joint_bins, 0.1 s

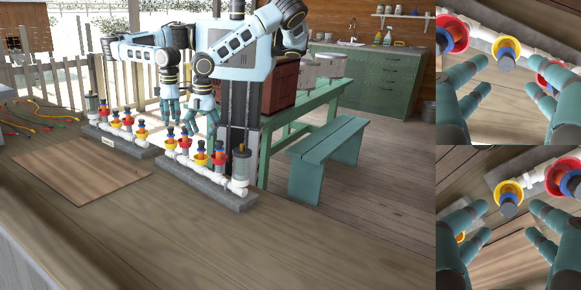R joints 79 51 -85 125 -98 91 -143, 376 -149 1063, 0 0 -100, 80 60 0, 43, tips 19 -29 131, 19 30 131, -19 29 131, -19 -29 131. L joints 120 2 -133 90 -52 56 147, 458 5 1064, 0 0 -100, 10 100 0, 42, tips 19 29 131, 19 -29 131, -19 -29 131, -19 29 131. Torso joints 833. Base. Camera 1413 355 1465, -88 -27 -40, -31 95 3

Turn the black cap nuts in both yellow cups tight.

127 129 128 127 128 126 120 89 128 132 128 128 124 128 128 124 128 128 132 128 127 127 127 127 130 127 135 89 128 126 128 128 132 128 128 132 128 128 126 128 128 128 128 128
